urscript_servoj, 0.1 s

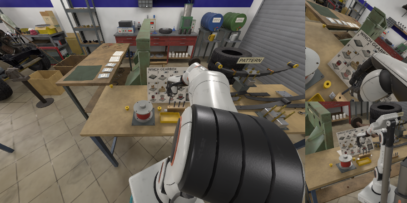R joints 42 -13 123 26 45 -69, 484 -244 170, 10 -2 -100, 98 -14 10, 1, tips 22 54 176, 34 77 177, 9 75 177, -14 59 81, -31 59 73. Torso joints 438. Base. Camera 15 120 650, 66 -31 -69, -42 -91 0
servoj([0.7399, -0.2264, 2.1498, 0.4490, 0.7817, -1.2051])
rq_move(254)
set_thumb([0.022, 0.054, 0.176])
set_index([0.034, 0.077, 0.177])
set_middle([0.009, 0.075, 0.177])
set_ring([-0.014, 0.059, 0.081])
set_little([-0.031, 0.059, 0.073])
set_torso([0.438])
set_base([0.000, 0.000, 0.0000])

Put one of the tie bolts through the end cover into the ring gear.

servoj([0.6343, -0.2806, 2.1262, 0.2733, 0.7513, -0.8934])
rq_move(255)
set_thumb([0.023, 0.063, 0.173])
set_index([0.033, 0.072, 0.176])
set_middle([0.009, 0.072, 0.175])
set_ring([-0.015, 0.060, 0.080])
set_little([-0.030, 0.059, 0.073])
